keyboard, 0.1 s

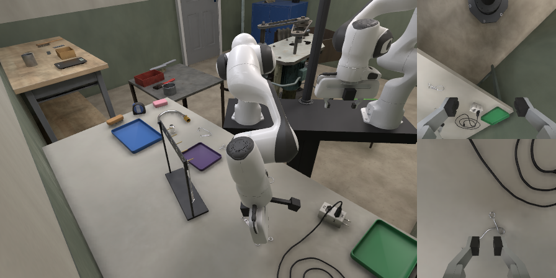R 127 629 432, 27 96 -7, -20 -2 -98, 19. L 466 462 802, 0 100 0, 99 0 -15, 80. Camera 696, -4 59 81, 100 6 0

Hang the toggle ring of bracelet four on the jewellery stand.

R> d4 f5 s3 l1 L> w1
